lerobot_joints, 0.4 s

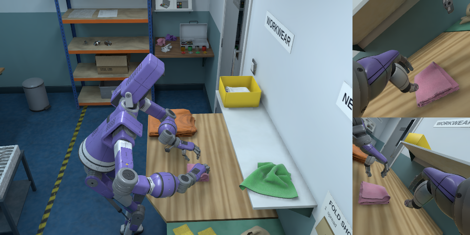R joints 71 89 -68 112 -6 24 77, 466 -260 953, 37 44 -82, 52 63 57, 33, tips 15 23 124, 21 71 125, 4 71 125, -13 72 122. L joints 75 18 -84 124 -7 -101 80, 444 -48 882, 34 -2 -94, -94 7 -35, 43, tips 15 -18 124, 21 -76 125, 4 -76 125, -13 -76 122. Torso joints 416. Base. Camera 265 -1465 2141, 4 83 -56, 100 -5 1
{"right_j1.pos": 71.3, "right_j2.pos": 89.3, "right_j3.pos": -67.7, "right_j4.pos": 111.9, "right_j5.pos": -6.0, "right_j6.pos": 24.5, "right_j7.pos": 77.2, "right_grip.pos": 35, "right_thumb_x.pos": 15.1, "right_thumb_y.pos": 22.5, "right_thumb_z.pos": 124.4, "right_index_x.pos": 20.8, "right_index_y.pos": 70.6, "right_index_z.pos": 125.2, "right_middle_x.pos": 4.0, "right_middle_y.pos": 71.0, "right_middle_z.pos": 124.9, "right_ring_x.pos": -12.6, "right_ring_y.pos": 71.5, "right_ring_z.pos": 121.7, "left_j1.pos": 75.3, "left_j2.pos": 18.4, "left_j3.pos": -83.9, "left_j4.pos": 123.6, "left_j5.pos": -6.8, "left_j6.pos": -100.8, "left_j7.pos": 80.0, "left_grip.pos": 45, "left_thumb_x.pos": 14.9, "left_thumb_y.pos": -18.2, "left_thumb_z.pos": 124.2, "left_index_x.pos": 20.9, "left_index_y.pos": -76.0, "left_index_z.pos": 125.1, "left_middle_x.pos": 4.1, "left_middle_y.pos": -75.9, "left_middle_z.pos": 125.2, "left_ring_x.pos": -12.6, "left_ring_y.pos": -76.5, "left_ring_z.pos": 121.7, "t1.pos": 416.3, "forward.pos": 0.0, "left.pos": 0.0, "turn_left.pos": 0.0}

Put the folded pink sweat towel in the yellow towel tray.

{"right_j1.pos": 71.2, "right_j2.pos": 89.2, "right_j3.pos": -67.7, "right_j4.pos": 111.8, "right_j5.pos": -5.9, "right_j6.pos": 24.5, "right_j7.pos": 77.0, "right_grip.pos": 35, "right_thumb_x.pos": 15.1, "right_thumb_y.pos": 22.4, "right_thumb_z.pos": 124.5, "right_index_x.pos": 20.7, "right_index_y.pos": 70.5, "right_index_z.pos": 125.2, "right_middle_x.pos": 4.6, "right_middle_y.pos": 71.5, "right_middle_z.pos": 125.5, "right_ring_x.pos": -12.1, "right_ring_y.pos": 71.8, "right_ring_z.pos": 121.6, "left_j1.pos": 73.9, "left_j2.pos": 16.0, "left_j3.pos": -84.9, "left_j4.pos": 121.4, "left_j5.pos": -7.9, "left_j6.pos": -101.4, "left_j7.pos": 80.9, "left_grip.pos": 44, "left_thumb_x.pos": 14.9, "left_thumb_y.pos": -18.1, "left_thumb_z.pos": 124.2, "left_index_x.pos": 20.9, "left_index_y.pos": -76.1, "left_index_z.pos": 125.1, "left_middle_x.pos": 4.1, "left_middle_y.pos": -76.0, "left_middle_z.pos": 125.2, "left_ring_x.pos": -12.5, "left_ring_y.pos": -76.5, "left_ring_z.pos": 121.7, "t1.pos": 416.5, "forward.pos": 0.0, "left.pos": 0.0, "turn_left.pos": 0.0}
